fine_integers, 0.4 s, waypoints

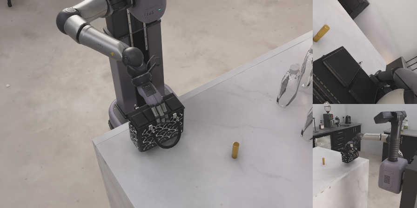R 616 -276 1108, 16 0 -99, 99 0 16, 77, tips 12 -6 104, 18 85 105, 3 82 105, -10 82 103. Camera 1461 -714 2324, -56 29 -77, 51 86 -5
61572,-27561,110779,21415,21367,1663,7686,1208,-611,10403,1789,8513,10463,331,8156,10535,-1017,8244,10257

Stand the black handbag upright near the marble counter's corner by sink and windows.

62900,-32534,108418,21399,21317,1652,6162,1209,3491,10310,1722,6280,10732,337,6309,10316,-950,7544,10331
